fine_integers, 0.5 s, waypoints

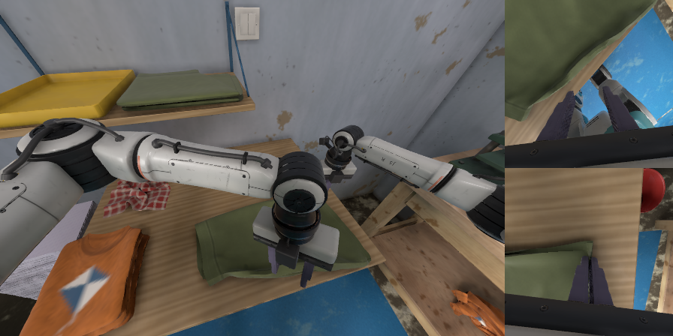R 519 -294 863, 0 5 -100, -3 -100 -5, 3. L 256 -99 963, -13 -7 -99, -52 -84 13, 51. Base. Head -6 43. Camera 152 -8 1376, 73 -7 -68, -10 -100 0
51927,-29383,86286,-30870,497,-40,347,25607,-9900,96334,29157,-8317,-1563,5093,0,0,0,-989,7499

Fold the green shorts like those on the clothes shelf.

52388,-28563,86267,-30901,236,-17,0,25479,-10239,96340,29180,-8494,-1600,5093,1,0,-225,-982,7499
